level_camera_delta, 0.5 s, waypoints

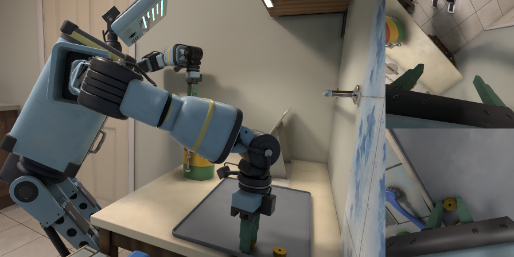R 136 326 520, -1 100 0, 56 1 83, 30. L -3 51 1305, 0 100 0, -22 0 98, 110. Base. Camera 346, 1 16 99, 100 -4 0

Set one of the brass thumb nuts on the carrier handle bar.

R502482505500500500471 L500500500 B500500500
